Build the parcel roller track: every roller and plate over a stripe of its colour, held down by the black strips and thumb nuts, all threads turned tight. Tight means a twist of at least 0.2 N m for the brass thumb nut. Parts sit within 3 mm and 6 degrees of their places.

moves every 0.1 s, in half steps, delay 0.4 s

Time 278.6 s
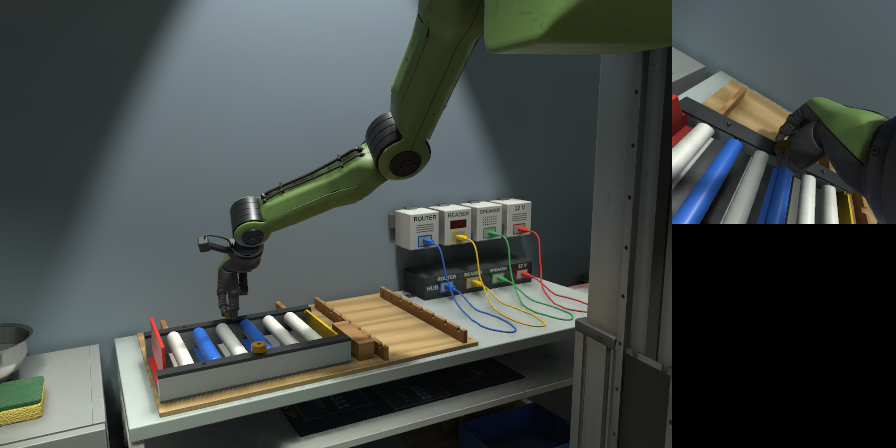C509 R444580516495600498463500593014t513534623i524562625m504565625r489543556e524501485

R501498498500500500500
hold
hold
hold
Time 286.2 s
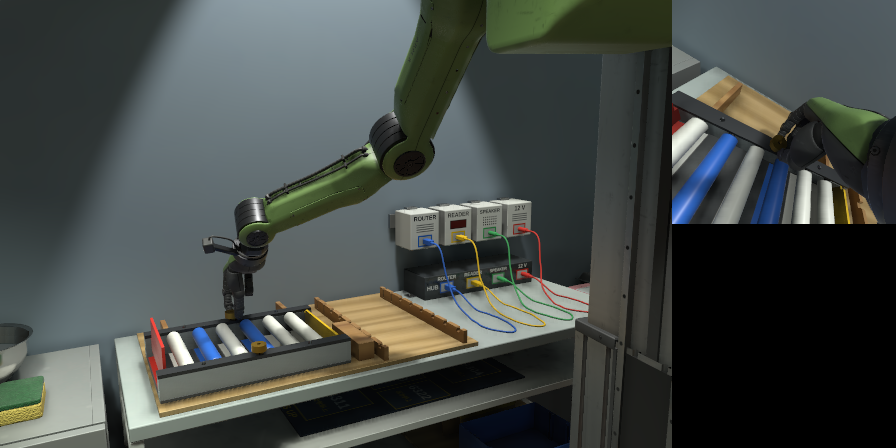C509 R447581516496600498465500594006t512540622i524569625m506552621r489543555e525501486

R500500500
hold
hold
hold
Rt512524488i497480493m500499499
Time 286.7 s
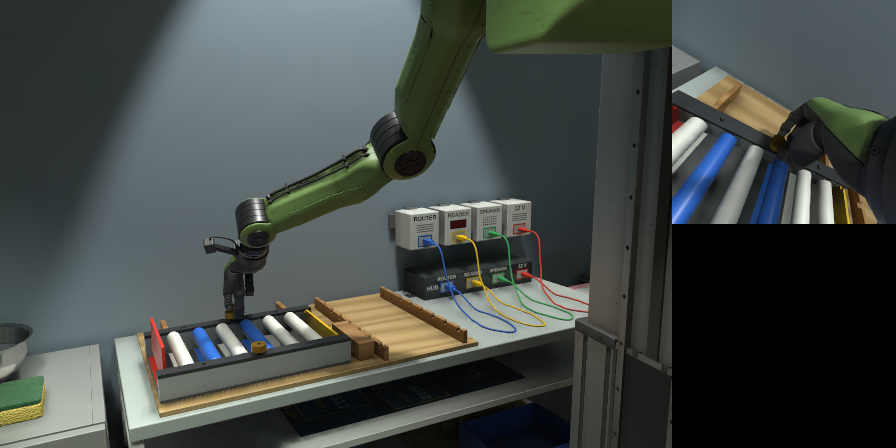C509 R447581516495600499464500593006t514540622i524569625m506552621r489543555e525501486

Rt506512496i498490498m500499500
Rt500499500i499500500m500501500
Rt500498500i500502500m500502500
Rt501498500i500503500m500503500
Rt501497500i500504500m500504501
Rt502490501i500505500m500511503r500499503
Rt502487501i499502500m500512504r500497506
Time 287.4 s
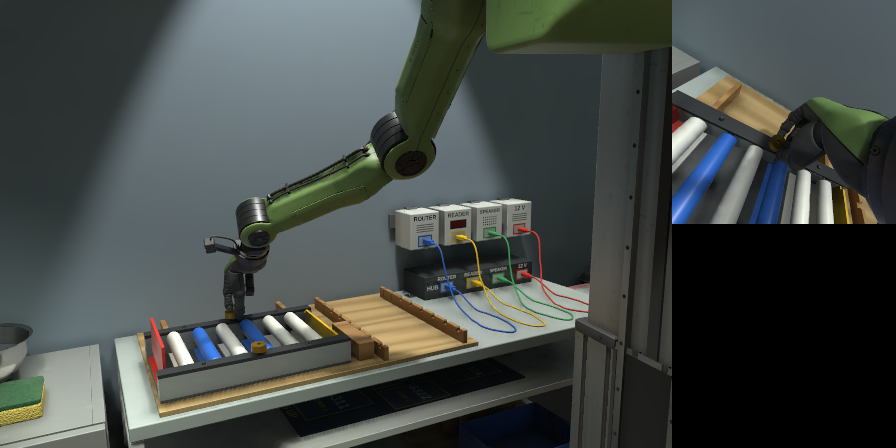C509 R447581517495600499464500593008t513538623i524571625m506550619r489543555e526501486

Rt501490501i499498500m500512504r500498507
Rt500496501i499495500m500507503r501498506
Ri500494500m500504502r500500505
R494498498501494496500i500496500m500502501r500500503
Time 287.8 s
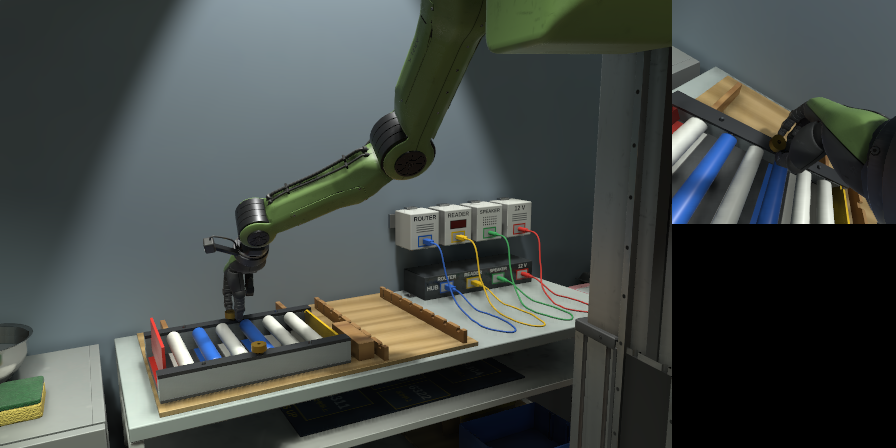C509 R447581517495600498465500594020t514531623i524575625m506558621r490543557e525501486

R486496497503484491500m500503501r500500502
R484496497507476487500
R491498497507472486500m500501500
R497500497509470486500
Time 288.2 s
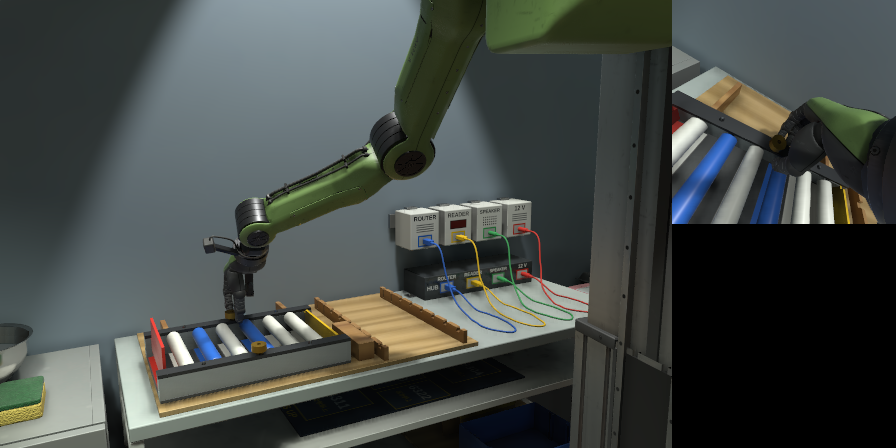C509 R447581517496600499464500593029t515525624i524571625m506567625r490540565e525501486

R499500497509468486500
R499500497508468488500
R499500497508470490500
R499500497510470491500
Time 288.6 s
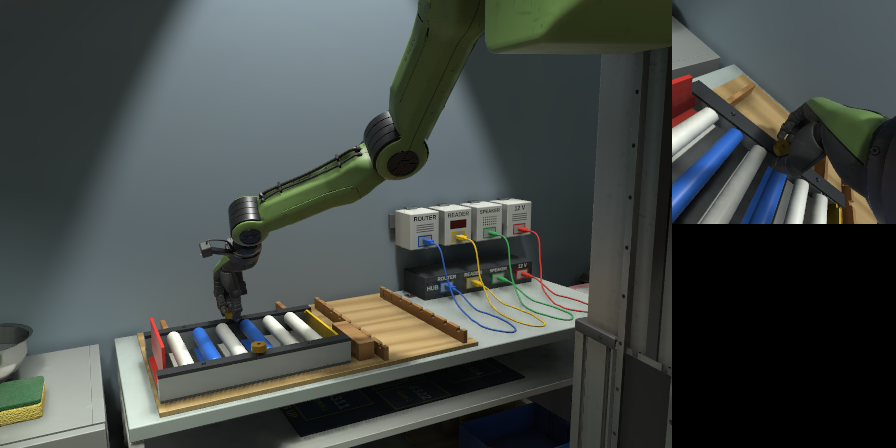C509 R445581516506600504447500585029t515525624i524569625m506569625r490540566e523500485

R501500498509470493500
R501500498509470493500
R499500497509470493500
R499500496510468495500
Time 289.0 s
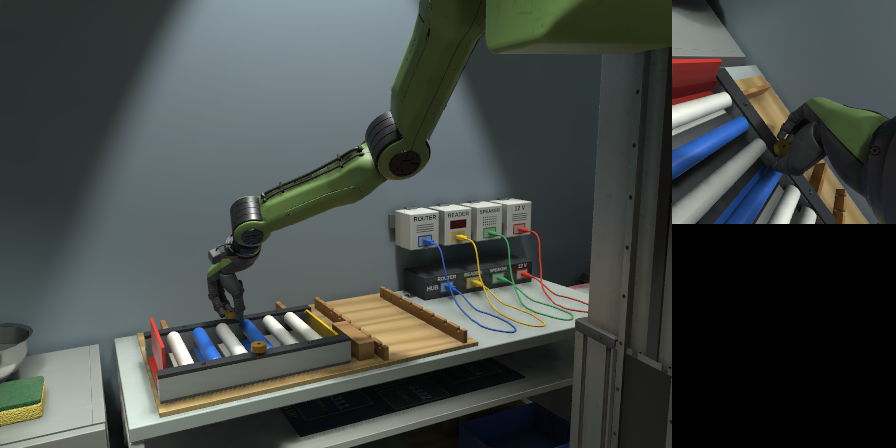C509 R445581516512598512429500570029t515525624i524569625m506569625r490540566e523500485

R501500496510468495500
R501500496508478496500
R499502496503490499500
hold
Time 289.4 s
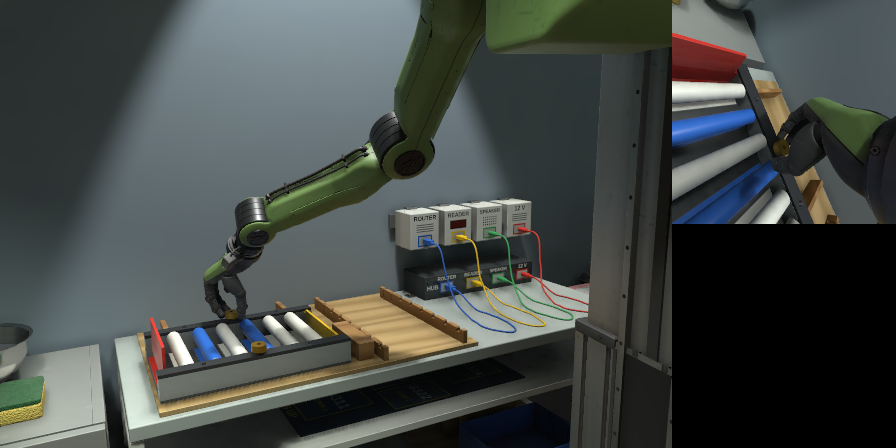C509 R445580516514596523414500552029t515525624i523569625m506569625r490540566e525500486

hold
Rt502501500m499500500
R501500496t505516500i498501500m498492501
Rt506524495i498497500m498487495
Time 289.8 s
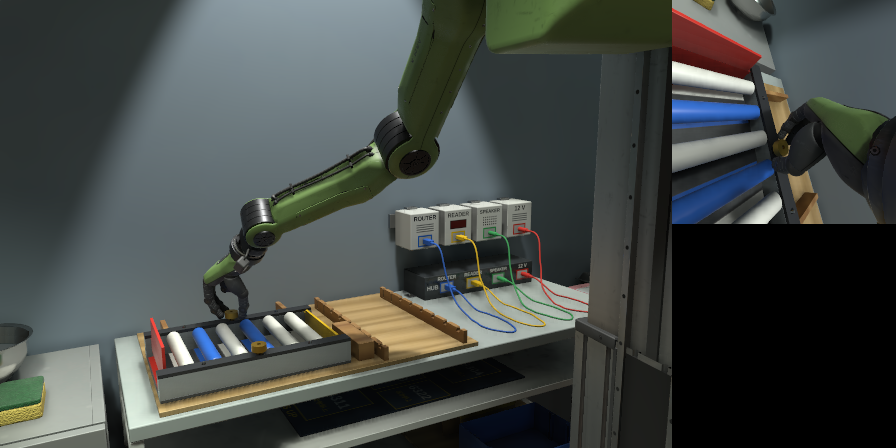C509 R445580516512595529408500539030t515525624i523571626m506569625r490540566e527500487

Rt505525493i499493500m499487494
Rt504505500i500486497m500487494
Rt508528489i501486496m501487494
Rt509531486
Ri500489497m501491495
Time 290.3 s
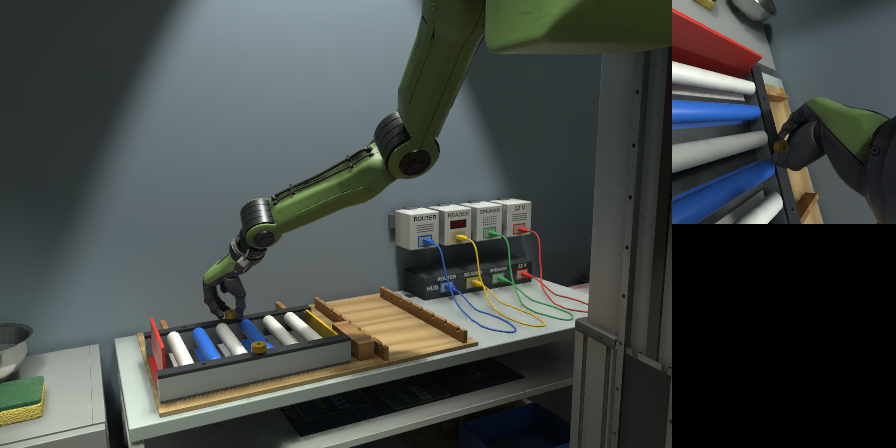C509 R445581516512595529408500539020t518533625i522571626m504564626r490540566e527500487

Ri500487496
Rt507529486i499485496m501489494
R492500493t507528487m501489495
hold
